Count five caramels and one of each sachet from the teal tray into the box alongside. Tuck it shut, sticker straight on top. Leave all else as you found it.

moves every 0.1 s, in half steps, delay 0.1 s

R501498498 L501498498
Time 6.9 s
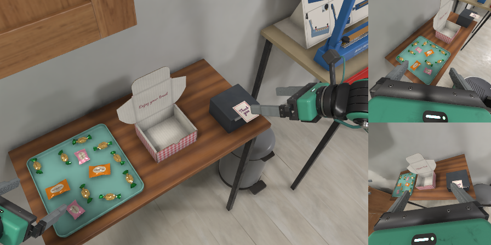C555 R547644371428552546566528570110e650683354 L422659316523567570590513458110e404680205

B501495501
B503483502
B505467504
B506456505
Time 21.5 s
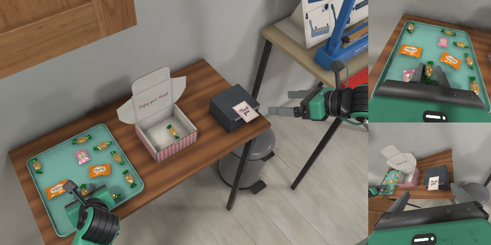C555 R565669390427552544564528571110e668708376 L427709341456562565583500556033e425701219

hold
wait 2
L503498499500500500496
hold
hold
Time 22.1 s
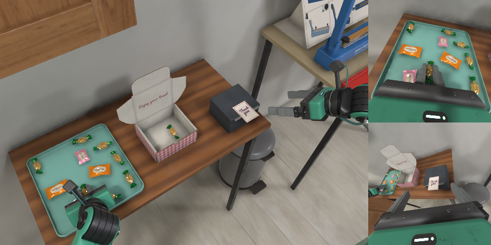C555 R565669390427552544564528571110e668708376 L427709341456562565583500556017e425701219

hold
hold
L500498500
hold
L502498501
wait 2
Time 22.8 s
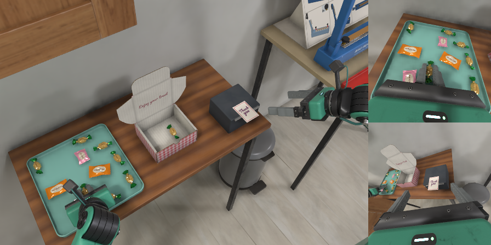C555 R565669390427552544564528571110e668708376 L427709341456562565583500556017e425701220

hold
L505470491498502499500e495480503
L511442487495504496500
L519422485491504495500
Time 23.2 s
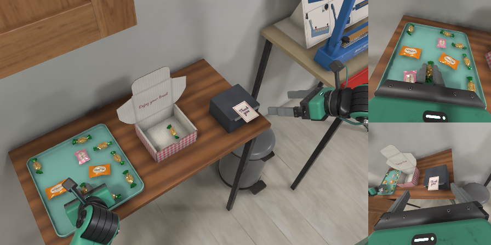C555 R565669390427552544564528571110e668708375 L428703340458563565584500554017e424697220

L530414491487504494500
L550420508485506493500
L567436526485506493500
L577458541487506494500
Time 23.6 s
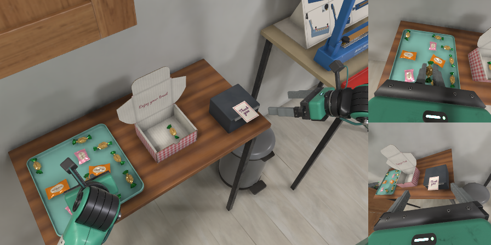C555 R565669390427552544564528571110e668708375 L439687341464572560586501551017e423690234

L580476551489504494500
L580484559491504495500
L577486562491506495500
L573490567490506493500
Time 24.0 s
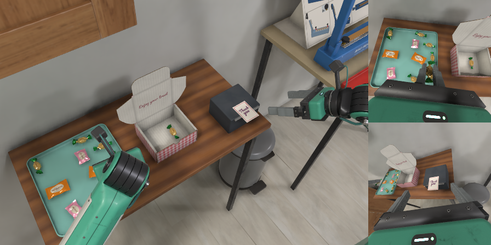C555 R565670390427552544564528571110e668708376 L456683354470578555588501547017e428687258

L570494571490504493500
L566496576489504494500
L560500576491506495500
L552516575492506493500
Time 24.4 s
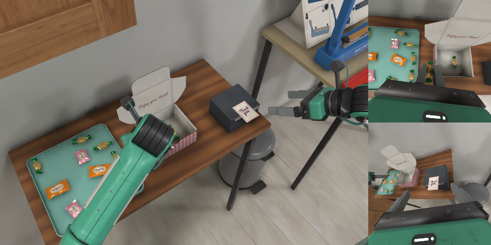C555 R565670390427552544564528571110e668708376 L471682371476584548590501544017e438682279

L543534570492504493500
L527554555
L511566537500502500500
L498576525
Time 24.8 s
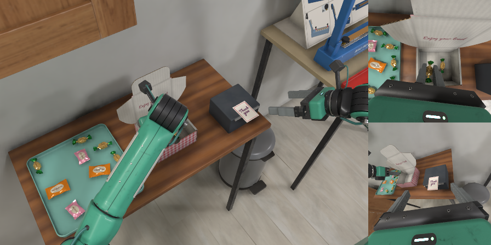C555 R565670390427552544564529571110e668708376 L478694384479587545591500542017e446685288

L492574518
L491566514
L493552508502500501517
L497528503
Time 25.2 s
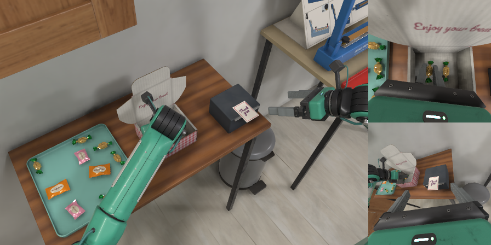C555 R565670390427552544564529571110e668708376 L476708388479587545591500542025e447693286

L499508497
hold
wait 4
L499496497
hold
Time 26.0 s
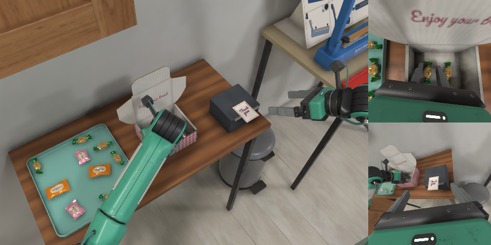C555 R565670390427552544564529571110e668708376 L476710388479586546591500542034e446693286

hold
L499498497
hold
L499494497500498500500
L500476494501490503500
L500454487505482506500
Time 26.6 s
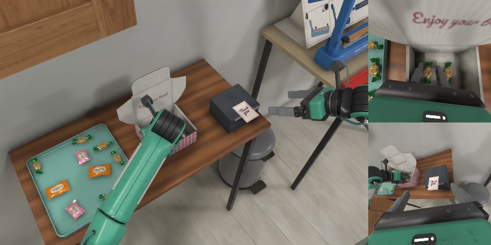C555 R565670390427552544564529571110e668708376 L476709388478586545590501543034e447692287

L500436479506474508500
L500430475506468508500e501448515
L493438468508468509500e491432503
L486450460507468511503e482424490
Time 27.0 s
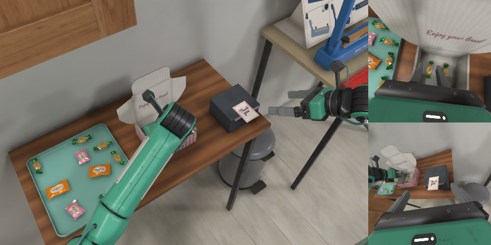C555 R565670390427552544564529571110e668708376 L476695384464583543579503561034e446681289

L476464450505466510500e480428483
L470478444506466508506e479436474
L464492436507468511500e474442464
L459502430505468510509e476448463
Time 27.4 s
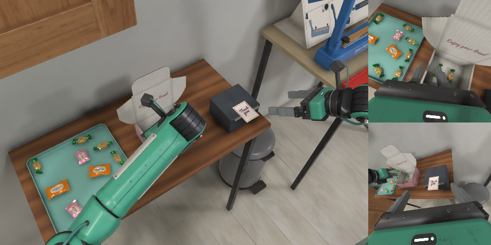C555 R565670390427552544564528571110e668709376 L470689373447577536561504579034e441667283

L457508425506466508500e474448456
L457510425506466508500e478452457
L455510423505466510500e482452458
L457512423505468510505e486454460
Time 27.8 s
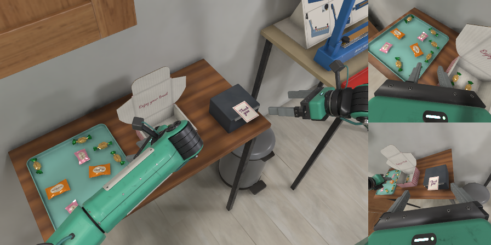C555 R565670390427552544564529571110e668708376 L461691357434571525539504592043e436655273

L457510423506468508500e489454461
L459510426506468508500e493454464
L467508439506474508500e498462474
L477506455503480505500e500470481
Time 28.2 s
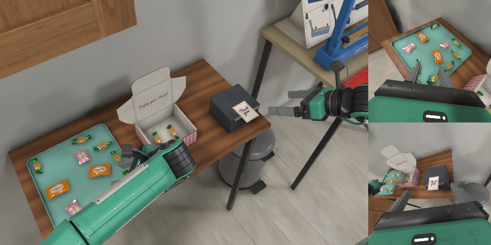C555 R565669390427552544564529571110e668708376 L452693341425565511516501599048e433645264

L487502475501488503500e501484492
L497498491500496500503e501496498
hold
hold
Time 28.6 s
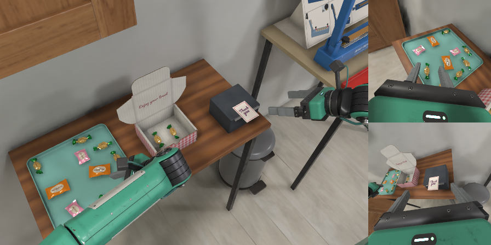C555 R565670390427552544564528571110e668708376 L450694337423563506508500600051e433643263

hold
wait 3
L501502498
hold
hold
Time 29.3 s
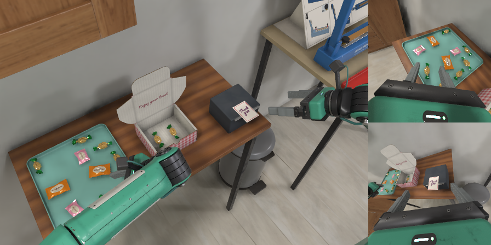C555 R565670390427552544564528571110e668708376 L450694337423564506508500600051e434643263

hold
L494518500500504500489e502494501
L489540503500506500500e503488499
L487548502500506500500e504488501
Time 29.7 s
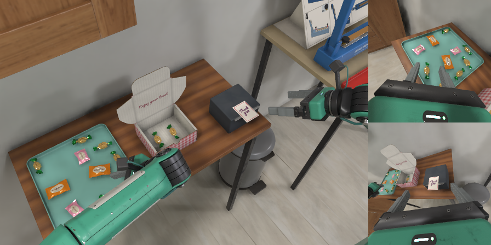C555 R565669390427552544564529571110e668708376 L449697337423564508510500599051e434642263

L485548501e503492503
L485542500500502500500e501502504
L488534498e497512503
L492518498
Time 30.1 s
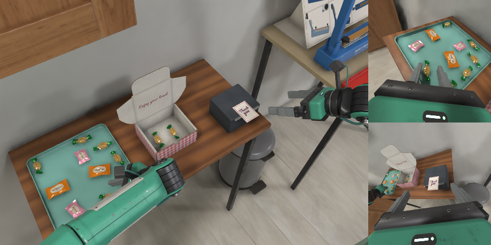C555 R565670390427552544564529571110e668708376 L446708338423563509513501599040e434642264

L496504499
hold
L501500498502500501475
hold
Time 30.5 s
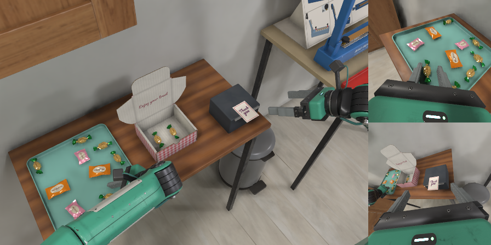C555 R565670390427552544564528571110e668708376 L445709338423563510513500599040e434643264

hold
hold
hold
hold
L507474498499510497500
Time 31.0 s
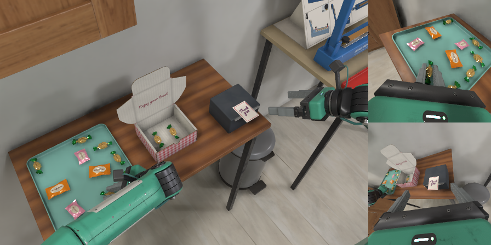C555 R565670390427552544564528571110e668708376 L445710338423563510513500599018e434643264

L516452501495522494500
L526440510496528492500
L533442521496532492500
L542454532496534492500e511474497
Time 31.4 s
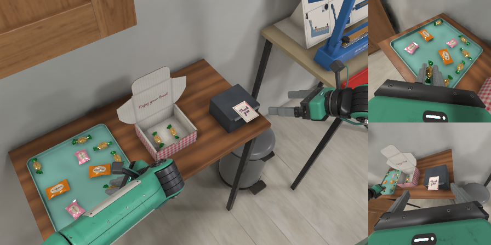C555 R565669390427552544564528571110e668708376 L450698341429567523532502595018e433637258

L551464544494534494500
L558474554494534494500
L562482562496534492500
L559488565496534492500e518498535
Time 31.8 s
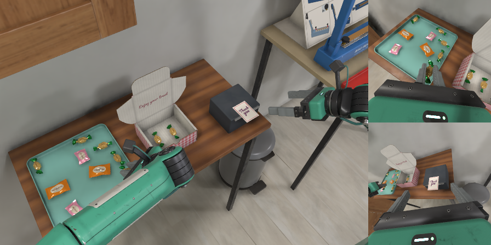C555 R565670390427552544564528571110e668708376 L463692353441572537556504583018e437634263

L556490568496536492500e521498538
L551492571496534492500
L545494571496534492500
L541498574494536492500
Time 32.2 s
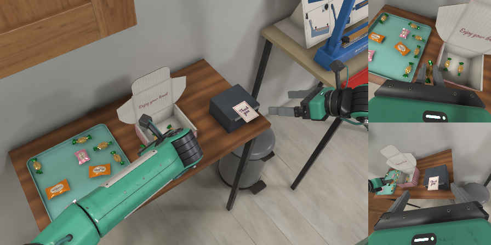C555 R565670390427552544564529571110e668708376 L474691369456576547576503565018e441634271

L538502573494534492500
L533512567497534491500
L527522561498532493500e509528530
L517540552497522495500e512530533
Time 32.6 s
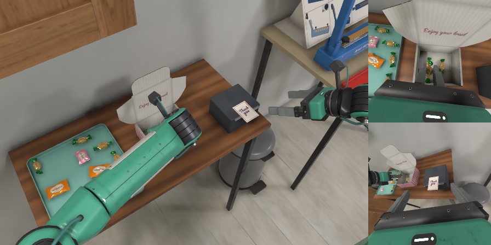C555 R565670390427552544564528571110e668708376 L482693384473580553590501544018e444639279

L509556543
L501560530
L495552515502500501516
L497530503
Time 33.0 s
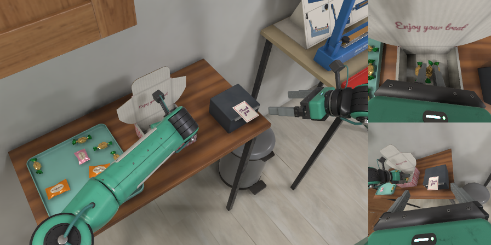C555 R565670390427552544564529571110e668708376 L483706392476581554592501540018e446646285

L499508497
hold
hold
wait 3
L499496497
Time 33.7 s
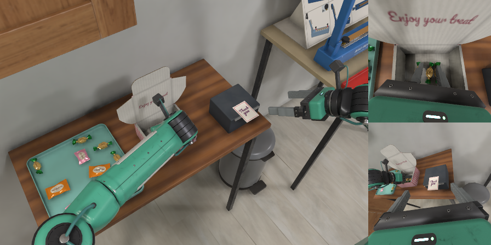C555 R565670390427552544564529571110e668708376 L483707392476581554592501540034e446647285

hold
L499498497
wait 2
L501468490
L500438481501502498500
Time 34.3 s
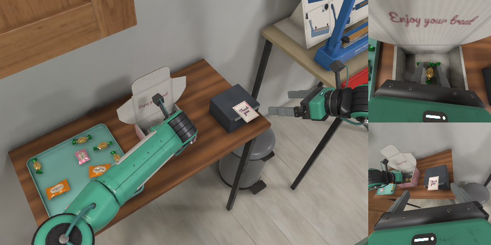C555 R565670390427552544564529571110e668708376 L482706392476581554592501540034e446646284

L489430475503508499500
L475440473504514499500e473480454
L469460478505524497500e466494447
L468476481508532496500
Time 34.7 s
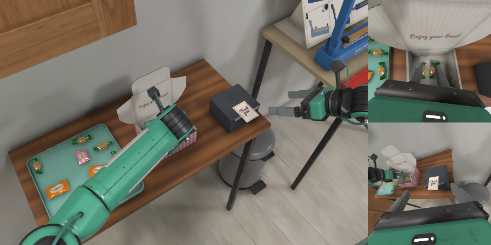C555 R565669390427552544564529571110e668708376 L479692387481580558595499532034e440642274

L466488483509536497500
L460492481509536497500
L454498479509534497500
L451498482509534497500
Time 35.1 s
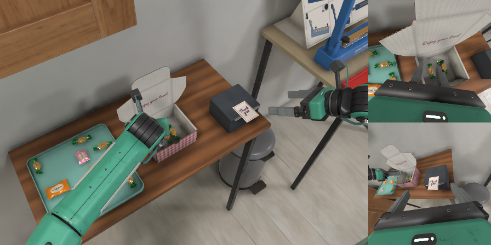C555 R565670390427552544564529571110e668708376 L471690383499576565600496506034e431649261

L447500483509536497500
L446502485509536497503
L449502488509536497500
L456502492509536497503
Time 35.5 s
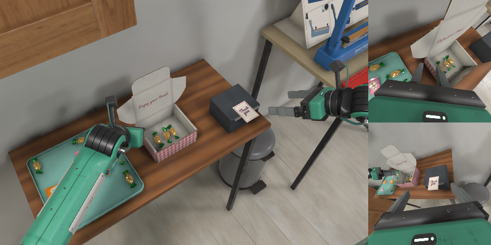C555 R565669390427552544564528571110e668708376 L459691380519571568598494479037e426659252

L460502494509536499500
L460502494509536499503
L458502493509536497500
L458504493509536497503
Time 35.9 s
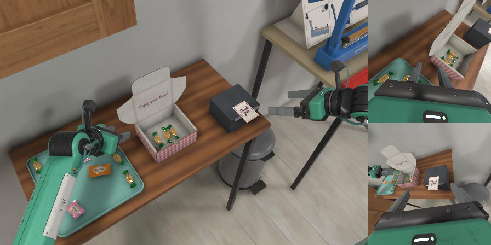C555 R565669390427552544564528571110e668708376 L449692379539566564588495453043e425669251

L458504495509534499500
L455504496509534499503
L451504497509536499500
L453504496509534497500
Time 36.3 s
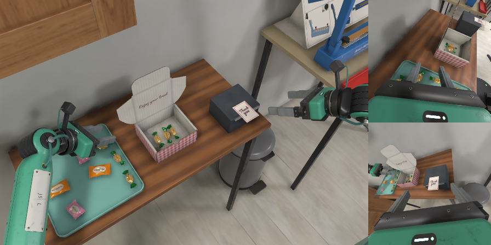C555 R565669390427552544564528571110e668708376 L439693378556561556572497431049e427675259

L462504494507528498500
L472502495506520500500
L486498498504512499500
L496498499500504500500
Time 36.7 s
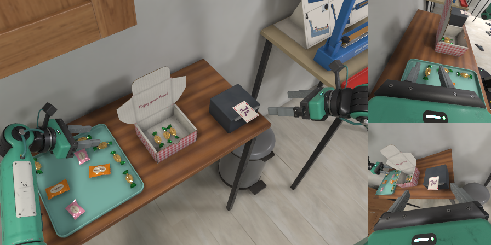C555 R565670390427552544564528571110e668708376 L431694377567557547557500418049e431676267

L501498498
hold
hold
hold
